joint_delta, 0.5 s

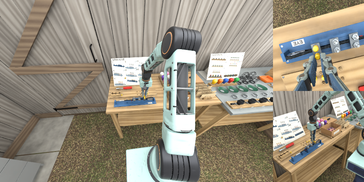R joints 11 41 14 100 -14 40 10, 542 -10 91, 1 0 -100, 1 100 0, 12. Torso joints 438. Base. Camera 0 126 725, 68 -8 -73, -12 -99 0

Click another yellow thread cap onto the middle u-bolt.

R500498501500501502500515
